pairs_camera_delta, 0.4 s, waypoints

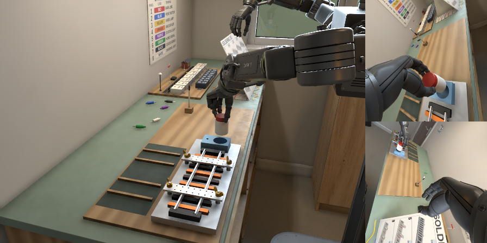R 254 -375 1358, 0 91 40, -79 25 -56, 21, tips 12 22 104, 18 56 105, 3 56 105, -11 57 102, -23 58 91. L 121 -17 980, 0 91 41, 39 38 -84, 33, tips 13 -15 104, 20 -61 105, 5 -61 105, -8 -36 49, -18 -34 44. Base. Camera 514, 0 -91 -41

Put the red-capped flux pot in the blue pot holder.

R: position x=+0 y=+0 z=+1 grip=+1 thumb thumb_x=+0 thumb_y=-1 thumb_z=+0 index index_x=+0 index_y=-1 index_z=+0 middle middle_x=+0 middle_y=+0 middle_z=+0 ring ring_x=+0 ring_y=+0 ring_z=+0 little little_x=+0 little_y=+0 little_z=+0 | L: position x=-4 y=+20 z=-5 rotation rx=-0.6 ry=+0.1 rz=-0.1 grip=-15 thumb thumb_x=+1 thumb_y=-11 thumb_z=-2 index index_x=-1 index_y=+6 index_z=-1 middle middle_x=+0 middle_y=+5 middle_z=-2 ring ring_x=+0 ring_y=-1 ring_z=-2 little little_x=+0 little_y=-1 little_z=-1 | base forward=+0 left=+0 turn_left=+0.0
